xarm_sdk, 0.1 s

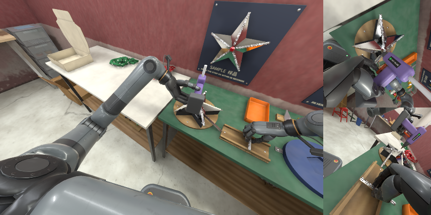R 446 -345 850, 0 0 -100, 30 95 0, 7, tips 17 34 124, 24 58 126, 6 58 125, -14 59 121. L 516 -43 1026, -16 -99 3, -8 4 100, 38, tips 17 -22 124, 27 -86 125, 6 -67 126, -14 -67 121. Base. Camera 127 18 1339, 65 15 -75, 23 -97 0
right.set_servo_cartesian([446.4, -345.3, 849.9, 179.9, -0.1, 162.4])
right.set_gripper_position(62)
right.move_thumb(16.8, 34.2, 124.2)
right.move_index(24.4, 57.6, 125.6)
right.move_middle(5.6, 57.7, 125.1)
right.move_ring(-13.6, 58.7, 120.7)
left.set_servo_cartesian([516.2, -43.4, 1025.8, 88.5, -4.7, -9.0])
left.set_gripper_position(334)
left.move_thumb(16.9, -22.3, 124.3)
left.move_index(27.2, -86.3, 124.9)
left.move_middle(5.6, -66.6, 125.7)
left.move_ring(-14.3, -66.7, 121.0)
base.move(0.0, 0.0, 0.0)

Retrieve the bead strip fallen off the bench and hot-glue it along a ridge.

right.set_servo_cartesian([445.8, -346.6, 859.2, 180.1, -0.4, 162.3])
right.set_gripper_position(0)
right.move_thumb(17.3, 42.6, 121.2)
right.move_index(24.4, 53.3, 123.0)
right.move_middle(5.6, 56.2, 123.6)
right.move_ring(-12.7, 52.4, 120.7)
left.set_servo_cartesian([517.2, -43.4, 1025.3, 88.5, -4.8, -9.0])
left.set_gripper_position(201)
left.move_thumb(17.9, -37.3, 121.3)
left.move_index(28.2, -78.3, 124.9)
left.move_middle(5.6, -53.7, 120.6)
left.move_ring(-15.3, -66.3, 121.0)
